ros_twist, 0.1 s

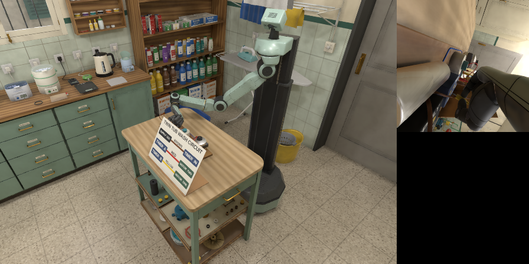R 593 -426 86, 93 2 -36, -1 100 3, 0, tips 24 42 129, 25 66 131, 8 54 76, -13 52 67. Base. Camera 1652 574 1077, -66 -48 -58, -58 81 -1

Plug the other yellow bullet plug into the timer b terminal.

twist: {linear: {x: 0.002, y: 0.000, z: -0.012}, angular: {x: 0.00, y: 0.00, z: 0.00}}
gripper: {position: 0.000}
thumb: {thumb_x: 0.000, thumb_y: 0.000, thumb_z: 0.000}
index: {index_x: 0.000, index_y: 0.000, index_z: 0.000}
middle: {middle_x: 0.000, middle_y: 0.000, middle_z: 0.000}
ring: {ring_x: 0.000, ring_y: 0.000, ring_z: 0.000}
cmd_vel: {linear: {x: 0.000, y: 0.000}, angular: {z: 0.00}}
